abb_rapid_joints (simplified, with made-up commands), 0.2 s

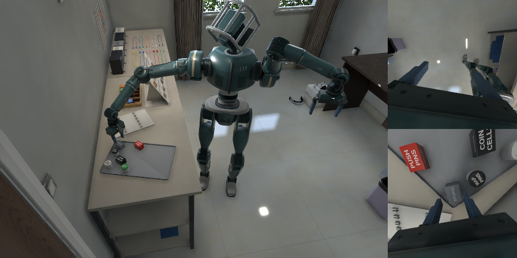R joints 43 79 -72 57 -81 63 -90, 337 -666 880, -1 -1 -100, 89 -45 -1, 50. L joints 140 -10 110 108 44 71 99, 315 476 1215, 0 0 -100, 0 -100 0, 110. Torso joints 500. Base. Camera 1350 -23 1984, -72 -11 -68, -15 99 0
T_ROB_R: MoveAbsJ [43.3,79.1,-71.8,56.5,-81.3,62.8,-89.5], v10, fine, tool0;
T_ROB_R: g_MoveTo 49.5;
T_ROB_L: MoveAbsJ [139.8,-10.3,109.7,108.3,43.7,71.4,99.1], v10, fine, tool0;
T_ROB_L: g_MoveTo 110.0;
Set_torso [500.5];
Set_base [0.0,0.0,0.0];

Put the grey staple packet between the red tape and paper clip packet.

T_ROB_R: MoveAbsJ [43.3,79.2,-71.8,56.7,-81.3,62.7,-89.4], v30, fine, tool0;
T_ROB_L: MoveAbsJ [139.6,-10.2,109.8,108.0,43.7,71.4,99.2], v30, fine, tool0;
Set_base [-1.3,-0.8,-0.1];
